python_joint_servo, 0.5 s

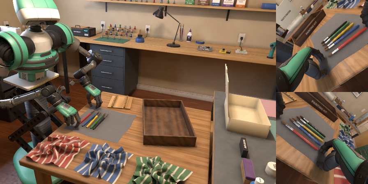R joints -11 21 -9 135 6 -73 17, 392 -183 758, 3 1 -100, 100 9 3, 32, tips 15 23 124, 24 70 125, 6 70 125, -10 40 66, -21 39 60. L joints 48 42 -78 128 10 -83 77, 394 49 760, 2 -1 -100, -100 9 -2, 32, tips 15 -24 124, 24 -71 125, 6 -71 125, -10 -40 66, -21 -39 60. Torso joints 216. Base. Camera 1040 -1003 1425, -29 86 -42, 94 34 4
right.servo_j([-0.200, 0.366, -0.158, 2.362, 0.106, -1.271, 0.300])
right.gripper.move(0.032)
right.move_thumb(0.015, 0.023, 0.124)
right.move_index(0.024, 0.070, 0.125)
right.move_middle(0.006, 0.070, 0.125)
right.move_ring(-0.010, 0.040, 0.066)
right.move_little(-0.021, 0.039, 0.060)
left.servo_j([0.844, 0.734, -1.355, 2.231, 0.174, -1.453, 1.338])
left.gripper.move(0.032)
left.move_thumb(0.015, -0.024, 0.124)
left.move_index(0.024, -0.071, 0.125)
left.move_middle(0.006, -0.071, 0.125)
left.move_ring(-0.010, -0.040, 0.066)
left.move_little(-0.021, -0.039, 0.060)
torso.move(0.216)
base.move(0.000, 0.000, 0.000)

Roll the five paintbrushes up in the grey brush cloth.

right.servo_j([-0.209, 0.365, -0.160, 2.347, 0.102, -1.249, 0.300])
right.move_index(0.024, 0.071, 0.125)
right.move_middle(0.006, 0.071, 0.125)
right.move_ring(-0.010, 0.041, 0.066)
left.servo_j([0.836, 0.730, -1.361, 2.216, 0.161, -1.439, 1.340])
